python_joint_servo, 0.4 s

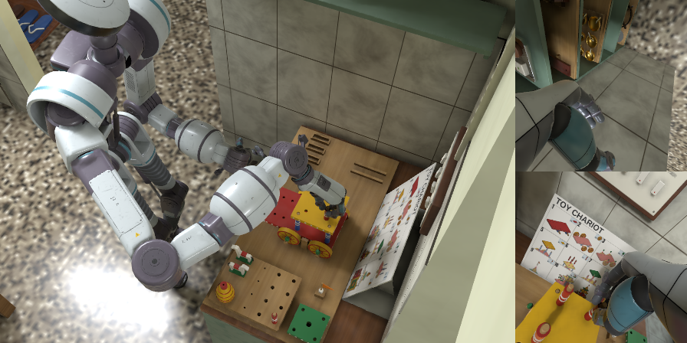R joints 84 41 -76 107 43 -84 72, 733 -117 1096, 3 -1 -100, 99 -14 3, 5, tips 22 43 152, 34 68 154, 8 69 154. L joints -4 2 -17 107 132 100 156, 332 275 711, -44 83 -34, -71 -9 70, 56, tips 22 -19 153, 30 -96 155, 6 -96 154. Torso joints 557. Base. Camera 834 -949 2585, -19 50 -84, 95 31 -3
right.servo_j([1.462, 0.720, -1.333, 1.872, 0.748, -1.467, 1.254])
right.gripper.move(0.005)
right.move_thumb(0.022, 0.043, 0.152)
right.move_index(0.034, 0.068, 0.154)
right.move_middle(0.008, 0.069, 0.154)
left.servo_j([-0.070, 0.042, -0.292, 1.861, 2.311, 1.737, 2.728])
left.gripper.move(0.056)
left.move_thumb(0.022, -0.019, 0.153)
left.move_index(0.030, -0.096, 0.155)
left.move_middle(0.006, -0.096, 0.154)
torso.move(0.557)
base.move(0.000, 0.000, 0.000)

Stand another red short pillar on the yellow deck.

right.servo_j([1.454, 0.719, -1.336, 1.870, 0.739, -1.461, 1.257])
right.gripper.move(0.000)
right.move_thumb(0.023, 0.057, 0.148)
right.move_index(0.032, 0.061, 0.152)
right.move_middle(0.008, 0.063, 0.151)
left.move_thumb(0.022, -0.020, 0.153)
